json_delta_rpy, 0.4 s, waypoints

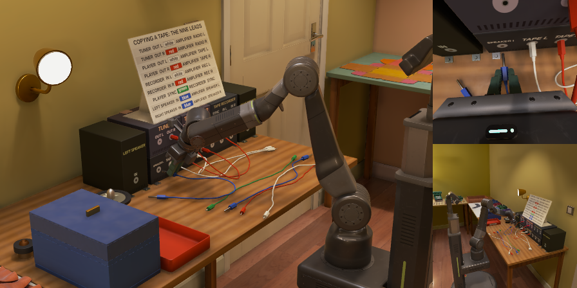R 622 179 854, 50 1 -87, 1 -100 0, 13. Base. Camera -775 1728 1738, 58 -74 -35, -79 -62 -1

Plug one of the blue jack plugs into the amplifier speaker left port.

{"arm": {"position": {"x": 4.3, "y": 0.0, "z": 2.0}, "rotation": {"roll": 0.0, "pitch": 0.0, "yaw": 0.1}, "grip": 0.00}, "base": {"forward": -0.1, "left": -0.3, "turn_left": 0.0}}
